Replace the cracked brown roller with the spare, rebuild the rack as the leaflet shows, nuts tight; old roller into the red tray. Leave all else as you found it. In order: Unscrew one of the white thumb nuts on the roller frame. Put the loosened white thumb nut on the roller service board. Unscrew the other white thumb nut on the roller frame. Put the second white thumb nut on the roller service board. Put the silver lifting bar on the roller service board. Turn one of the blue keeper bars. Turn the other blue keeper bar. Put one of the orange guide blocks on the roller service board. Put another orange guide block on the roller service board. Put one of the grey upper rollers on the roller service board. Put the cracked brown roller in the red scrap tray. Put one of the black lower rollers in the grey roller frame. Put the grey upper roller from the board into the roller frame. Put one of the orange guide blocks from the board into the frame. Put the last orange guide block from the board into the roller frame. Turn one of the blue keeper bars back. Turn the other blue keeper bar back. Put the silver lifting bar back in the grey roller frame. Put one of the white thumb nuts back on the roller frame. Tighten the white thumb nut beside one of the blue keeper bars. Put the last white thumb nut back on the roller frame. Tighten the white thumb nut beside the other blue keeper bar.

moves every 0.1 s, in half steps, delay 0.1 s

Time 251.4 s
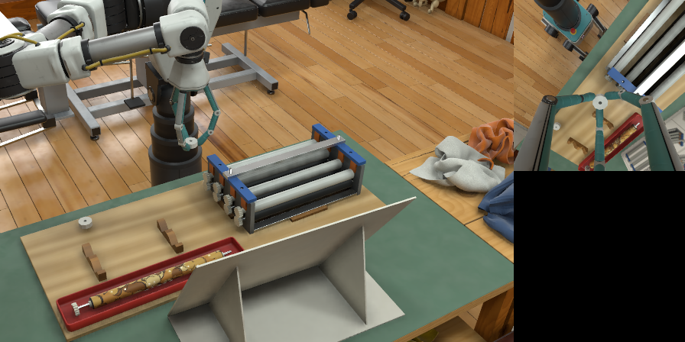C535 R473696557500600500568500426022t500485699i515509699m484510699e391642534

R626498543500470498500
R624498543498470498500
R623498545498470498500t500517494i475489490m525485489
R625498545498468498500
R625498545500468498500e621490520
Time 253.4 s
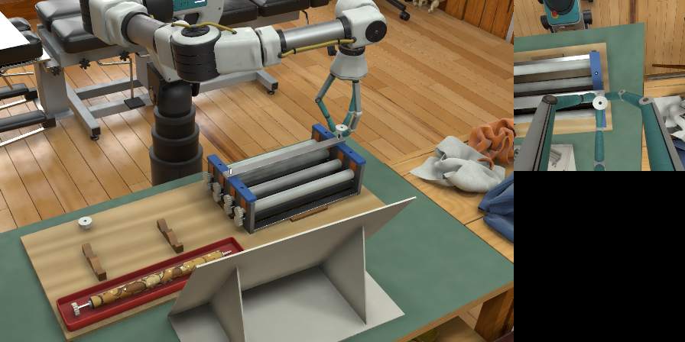C535 R558702585500600500600500491022t500485698i515510699m483510699e476640554

hold
R495500503
R493502503
R493508503
R495512503
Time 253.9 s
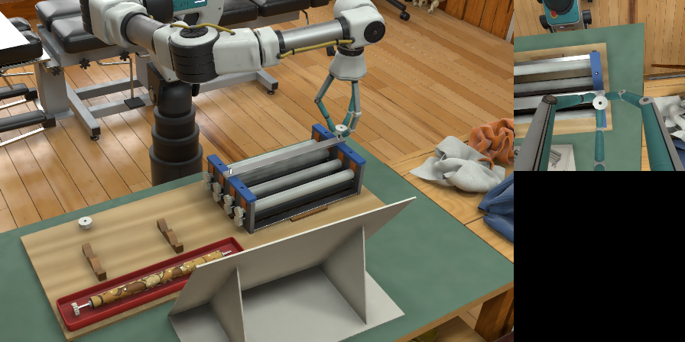C535 R558702585500600500600500491022t500485698i515510699m483510699e475641554

R499512504
hold
hold
hold
R500504502500504502500t499519493i472486488m531484486
R500508502500514502500t499521493i470485487m533482485
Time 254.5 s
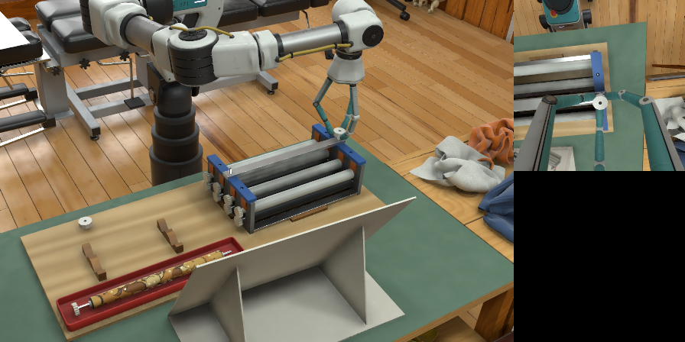C535 R557704585500600500600500491022t500485698i515510699m483510699e475642553

R502508502500550500500t499521492i469484486m534482484
R502504502500592500500t499521493
R500500502498622500500t499521493m533482485
R500500502498632500500t499521493i468485486
R500498502498634500500t499521493i467487486m532479485
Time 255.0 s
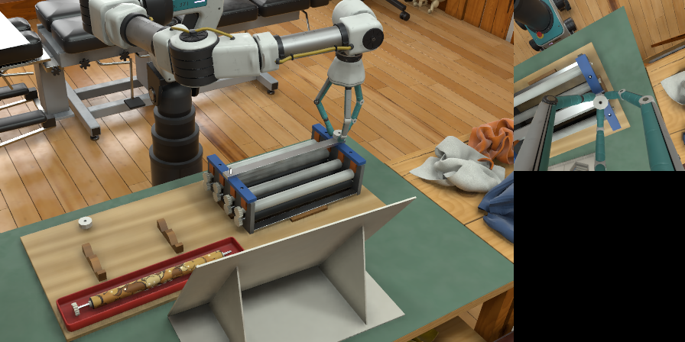C535 R557706585500600500586500449021t500485698i516508699m485512699e475642553

R500498502500636500500
R500498502500636500500
R498498502500636500500t499521492i465489485m530478484
R498498502498636500500
R496498501500636500500
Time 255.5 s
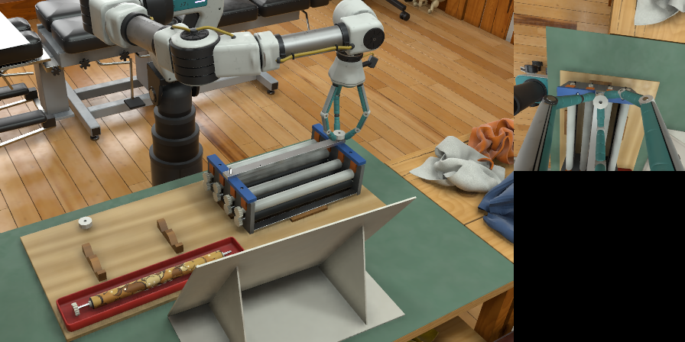C535 R558706586500600500493500400022t500485699i517508699m486511699e475642553

R496498501500636500500
R496498501500636500500
R496498501500636500500i465490486m530478485
R493498503500636500500
R493498503500636500500
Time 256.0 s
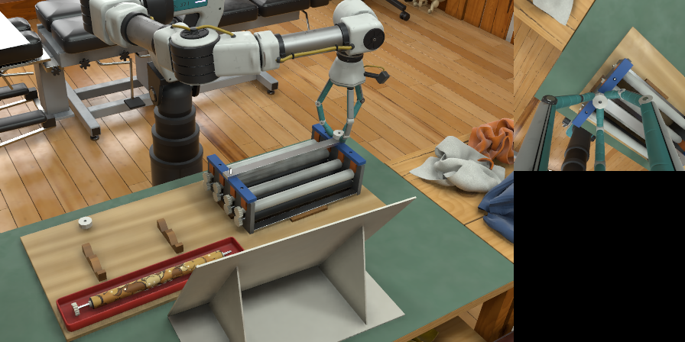C535 R558706585500600500411500454022t500484699i516508699m485510699e474641553

R493498503500636502500
R495498505500636502500i466491486m530480485
R495498505500636500500
R495498505500636500500
R497498505500636500500
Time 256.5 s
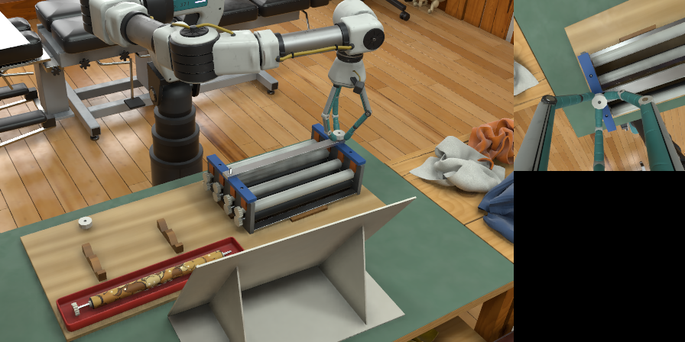C535 R558706585500600500414501551022t500483699i515508699m484508699e474640553

R496498507500636500500
R498498508500636500500i469489487m533483485
R498498508500634500500
R499498506500634500500
R501498506500634500500
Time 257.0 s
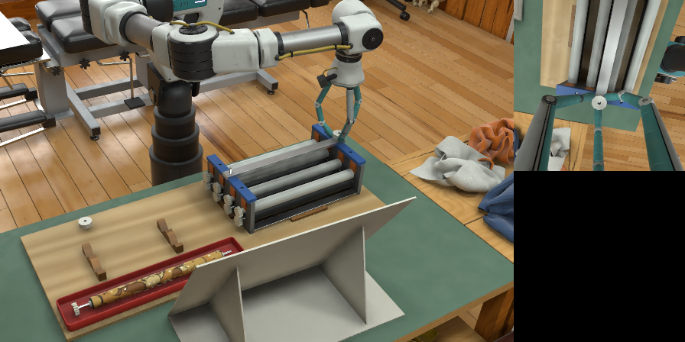C535 R557706585500600499498501600022t500484699i513509699m482507699e474639553

R501498506500636500500t499523492i471488487m534484485
R501498504500636500500
R501498504500628500500
R501498504500590500500
R501498504500548500500t499522492i470486487m534484485
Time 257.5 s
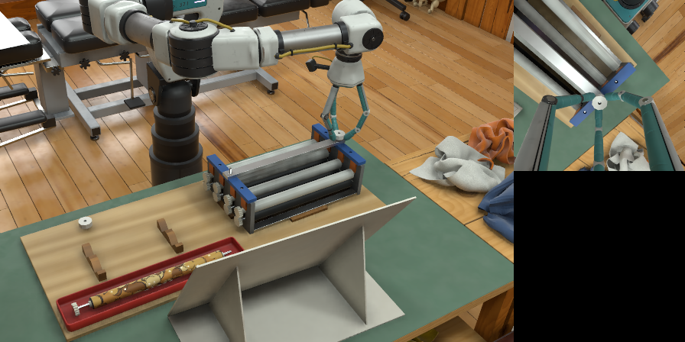C535 R557706585500600500583501557022t500484699i513510699m482509699e474638554

R502498502
hold
hold
R502498502500496500500t499516495i477490491m526488490
R502498502500486500500t500506498i492496497m509496497
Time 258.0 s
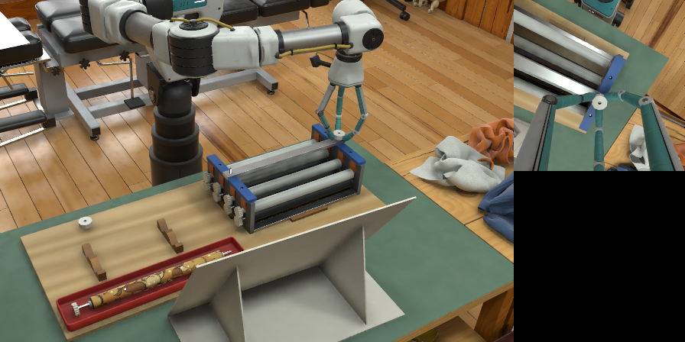C535 R557706585500600500589500546021t500484699i514509699m483509699e474638554

R502498502500450500500t500499500i501500500m499500500
R502498502500412500500t500499500i501500500m499501500
R502498502500384500500t500499500i501501500m499501500
R500498502500372500500t500499500i502501500m499502500
R500498502500370500500t500496500i504503500m497503500
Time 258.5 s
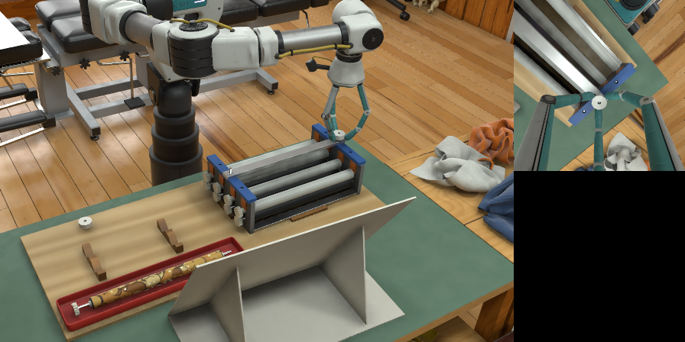C535 R557706585500600500554500584027t500481699i516510699m480510699e474638553

R499498504500370500500t500495500i505502500
R501498504500370500500
R501498504500370500500m501500500
R502498502500368500500m501500500
R500500502498370500500i501500500
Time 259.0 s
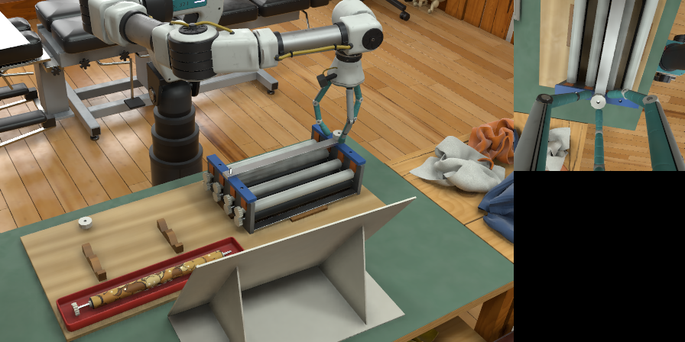C535 R557706585500600500470500595037t500476699i521513699m478512699e474639553

R500500502498370500500
R500500502500370500500
R501498504500368500500
R501498504500368500500
R501498504500370500500
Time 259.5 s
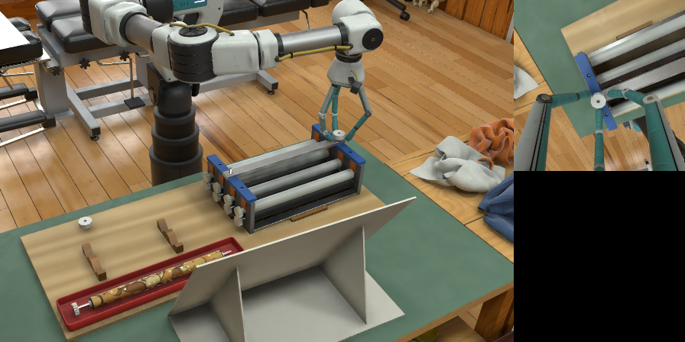C535 R557706585500600500402500519037t500475699i522513699m478512699e474640553

R500498502500370500500
R500498502500370500500
R500498502500370500500
R500498502500370500500
R502498502500370500500
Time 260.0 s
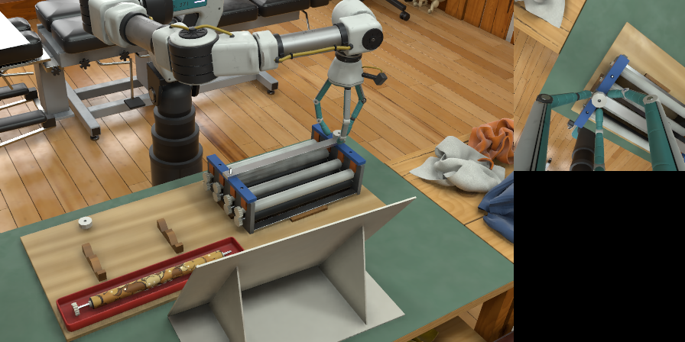C535 R557706585500600500429500429037t500475699i522513699m478512699e474641553

R502498502500370500500
R502498502498370500500
R500498502498370500500
R500498502500368500500
R500498502500368502500
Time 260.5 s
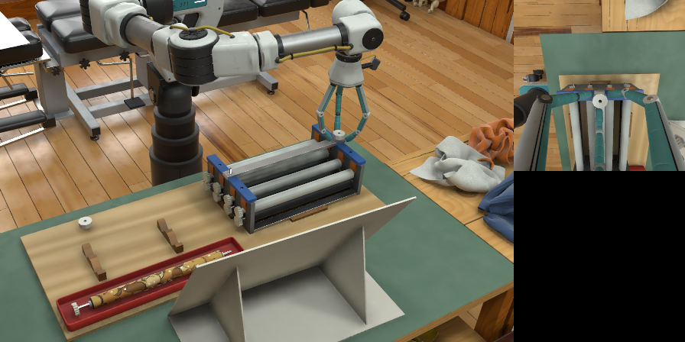C535 R557706585500600500509500400037t500475699i522513699m478512699e475641553

R501500504500370502500
R501498504500370500500
R501498504500370500500
R500498502500370500500
R500500502500376500500
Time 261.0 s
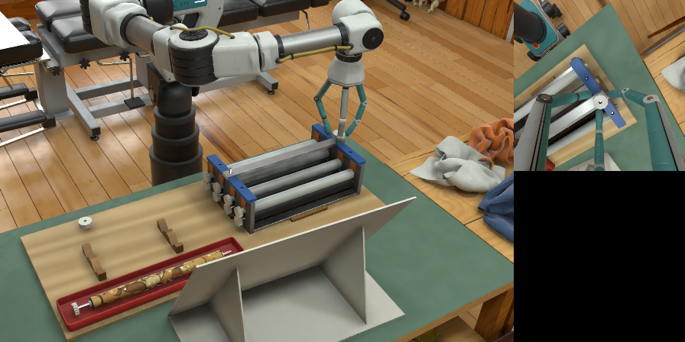C535 R557706585500600500588500452037t500475699i522513699m478512699e475642553

R500498502500412500500
hold
R502498502
hold
hold
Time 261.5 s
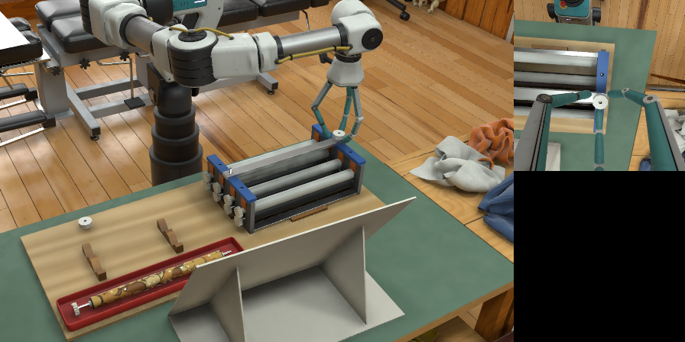C535 R557706585500600500600500509037t500475699i522513699m478512699e474642553

R502498502500504502500t500502500i498499500m502499500
R503498503500514502500t500504500i496498500m504498500
R505498503500548502500t500504500m504498500
R503500503498588500500t500504500i496498500m504498500
R502500502498618500500t500504500i497498500m504498500
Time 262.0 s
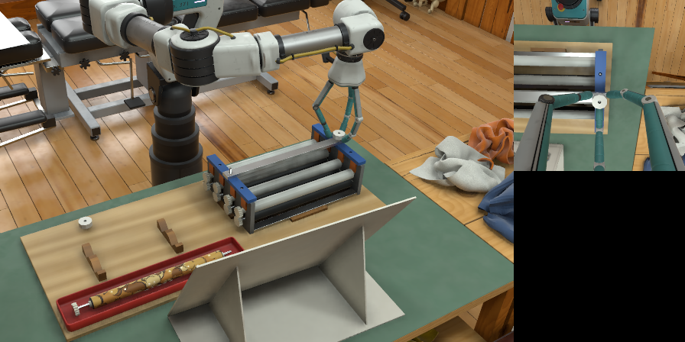C535 R558706585499600500600501493028t500479699i518511699m482510699e475642554

R500498502498628500500t500504500i497498500m504498500
R499498504500630500500t500499500i496498500m499499500
R499498504500630500500t500505499i493496498m506494498
R499500504498630500500t500515495i482490493m518487493
R500498502498630500500t500524491i472484487m529480486
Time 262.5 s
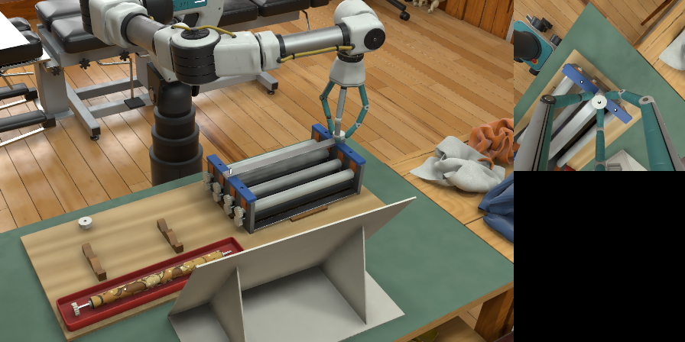C535 R558706585499600500552500415025t500481699i516509700m484512700e475641554

R499498504498630500500t500524490i470483486m530479485
R502498502498630498500t500520493i474485489m524481488
R500498502498632498500t500515495i479488491m519483491
R500498502498632500500
R499498504500632500500m519483491
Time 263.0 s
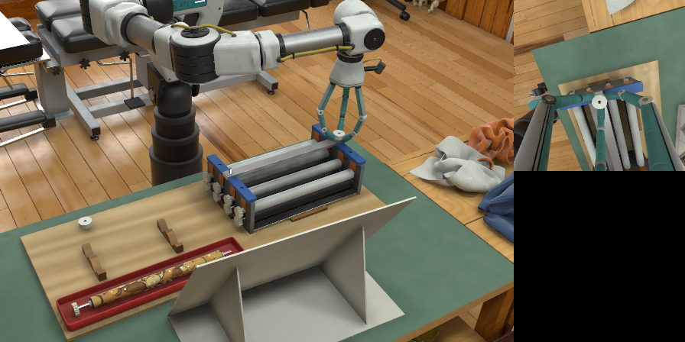C535 R558706585500600499468499405022t500483698i515509699m486512699e475641554

R501498504500630500500
R501498504500630500500
R501498504498630500500t500517494i478488490m520482490
R501498504498630500500t500516495i479489491m518483491
R501498504498630500500t500518494i476487490m521481490e500506500
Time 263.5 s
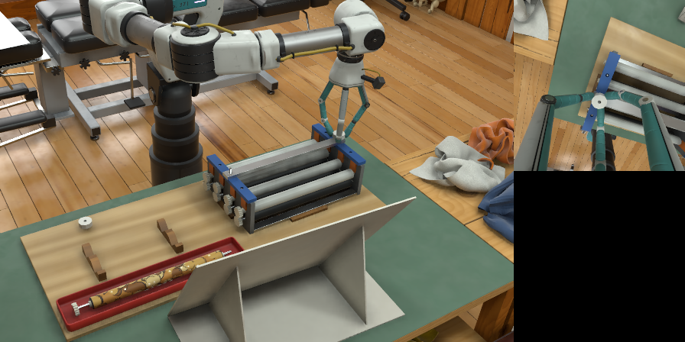C535 R558706585499600500401499484022t500482698i515509699m486511699e475640554

R501498504498630500500t500521493i473485488m524479488
R501498504500632500500t500523491i470483486m527478485
R501498504498632500500
R501496504498630500500m527478486
R501496504498630500500
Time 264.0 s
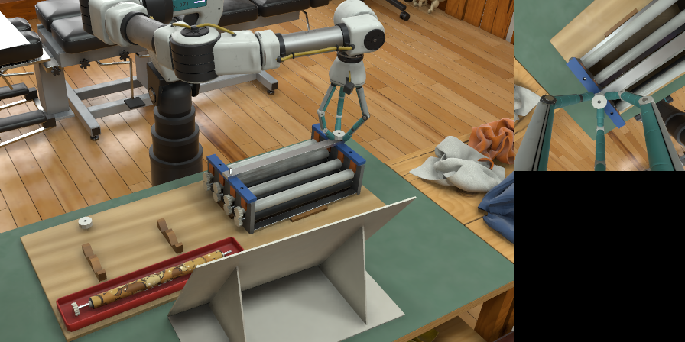C535 R558706585499600500425499566022t500482698i515509699m486511699e475640554

R502496502498630500500t500516495i479489491m518482491
R502498502498632498500t500517495i478489491
R502498502498630498500i479490492m517483492
R502498502500630500500t500517495
R502498502500630500500i480489492
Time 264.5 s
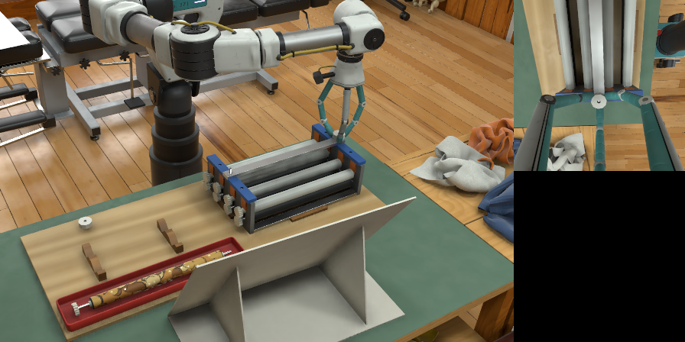C535 R558706585500600499512501599022t500481699i515508699m486510699e475639554

R502498502500632500500
R500498502498624500500
R500498502498588500500
R500498502500546500500
hold
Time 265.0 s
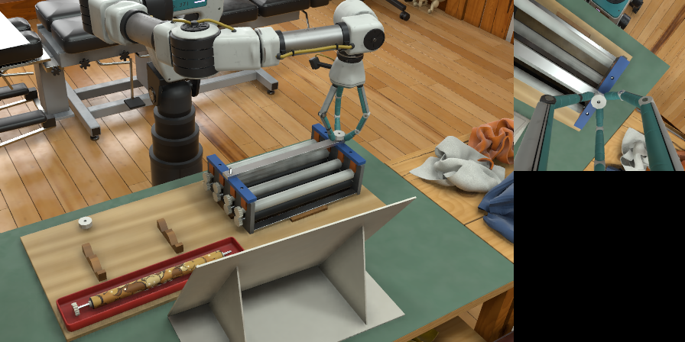C535 R558706585500600500586501551022t500481699i514509699m485510699e475638554

hold
hold
R500498502500496500500t500513496i486491494m514488494
R500498502500486500500t500504499i495497498m505496498
R500498502500450500500t500499500i501500500m499500500
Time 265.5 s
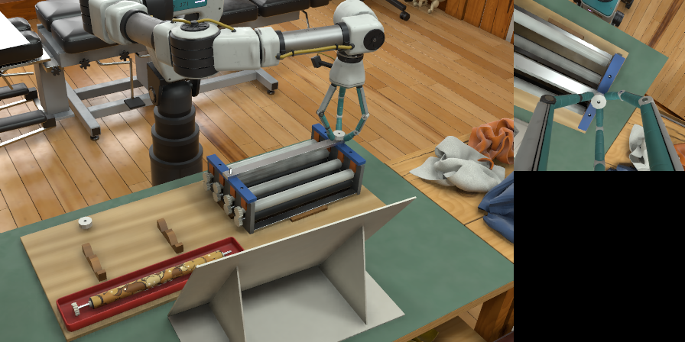C535 R558706585500600500589500547023t500481699i514509699m485510699e475638554

R500498502500412500500t500499500i501500500m499501500
R500498502500382500500t500498500i502500500m499501500
R500498502500372502500t500498500i502500500m499502500
R500498502500370502500t500496500i503500500m497502500
R502498502500370500500t500497500
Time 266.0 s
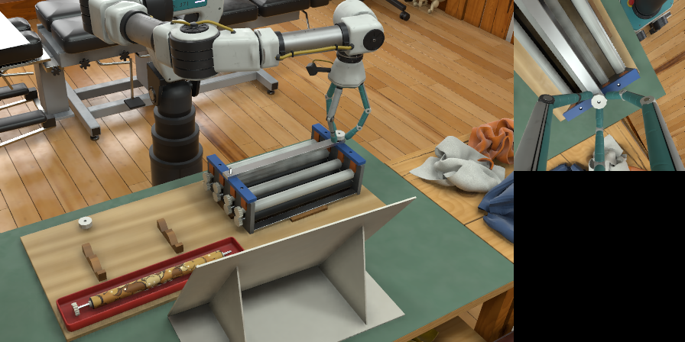C535 R558706585499600500537500593029t500478699i517510699m482511699e475639554

R501498504500370500500t500499500i503501500m498501500
R502498502500370500500i502501500m498500500
R501498504500370500500t500500501i502501500
R502498502500370500500t500499500m499500500
R500498502500370500500t500499500
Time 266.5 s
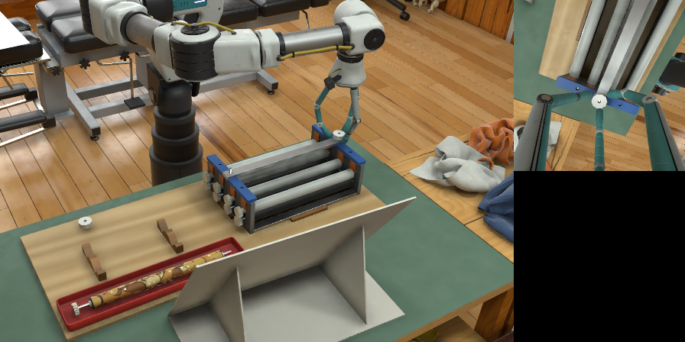C535 R558706585499600500444500583035t500476700i521512699m479512699e475640554

R500498502500370500500
R499498504502368500500i501500500
R499498504502368502500
R500498502500370500500
R502498502500370500500
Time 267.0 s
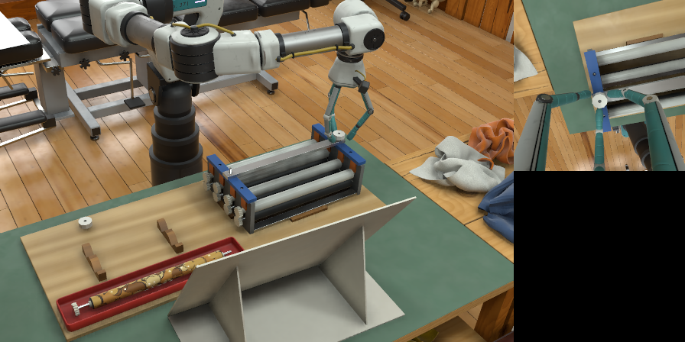C535 R558706585499600500400499499036t500475699i522512699m479512699e475641554

R502498502500370500500
R500500502500370500500
R500500502500370500500
R500498502500370500500
R502498502500370500500
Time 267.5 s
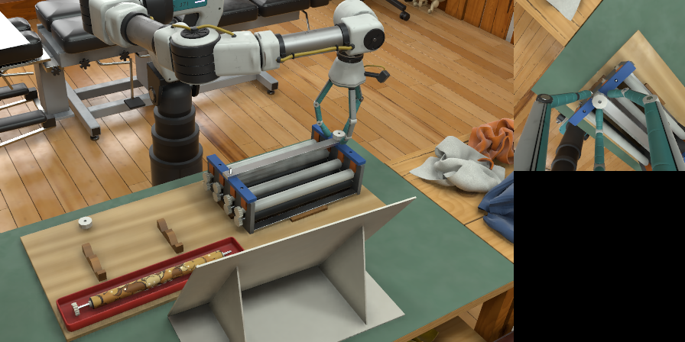C535 R558706585500600500437499423037t500475699i522512699m479512699e475641554

R501498504500370502500
R501498504502368502500
R500498502502368502500
R500498502502370500500
R500498502500370500500
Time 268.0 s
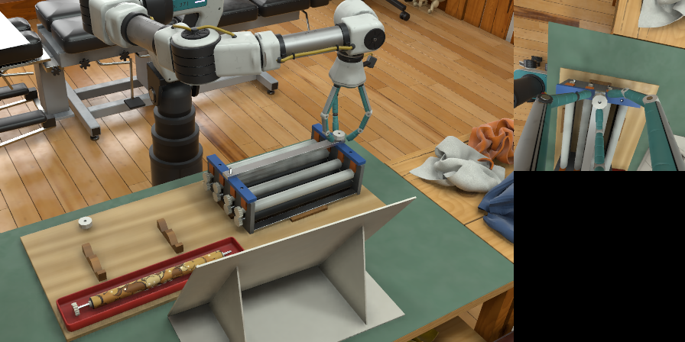C535 R558706585499600500529500404037t500475699i522512699m479512699e476642554

R502498502500370500500
R502498502500370500500
R502498502502370500500
R500498502502376500500
R499498504500412500500
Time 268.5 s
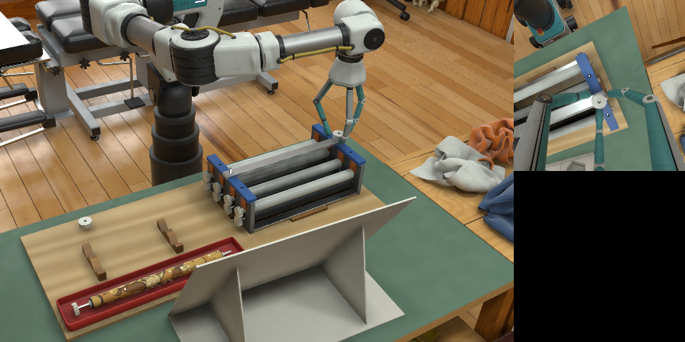C535 R558706585500600500595500470037t500475699i522512699m479512699e475642554

hold
hold
R502500502500498502500
hold
hold
